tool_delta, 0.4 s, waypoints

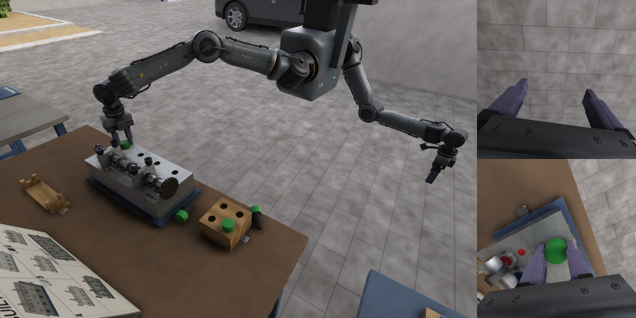R -430 552 808, 0 100 0, 76 0 65, 34. L 921 780 901, 0 100 0, 67 0 74, 94. Base. Camera 1526, 1 61 79, 100 -1 0

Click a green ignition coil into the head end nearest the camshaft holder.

R500500495501500500511 L499500500 B500500500
